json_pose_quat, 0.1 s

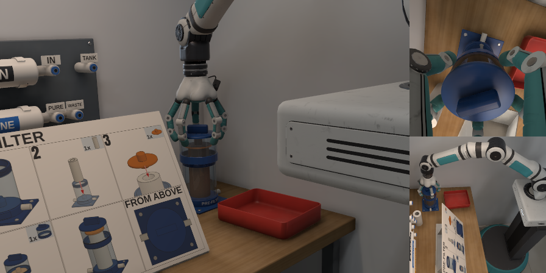R 732 -142 174, 0 0 -100, -82 58 0, 98, tips 0 -58 146, 55 -17 147, 33 46 147, -33 46 147, -54 -17 147. Camera -154 575 403, 75 -63 -20, -65 -76 -4
{"arm": {"position": [0.732, -0.142, 0.174], "rotation": [0.001, -0.459, 0.888, 0.002], "gripper": 0.098, "thumb": [0.000, -0.058, 0.146], "index": [0.055, -0.017, 0.147], "middle": [0.033, 0.046, 0.147], "ring": [-0.033, 0.046, 0.147], "little": [-0.054, -0.017, 0.147]}}

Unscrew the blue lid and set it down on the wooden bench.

{"arm": {"rotation": [-0.002, -0.259, 0.966, 0.000], "gripper": 0.103, "thumb": [0.000, -0.059, 0.146], "index": [0.057, -0.018, 0.147], "middle": [0.035, 0.049, 0.147], "ring": [-0.036, 0.049, 0.147], "little": [-0.057, -0.018, 0.146]}}
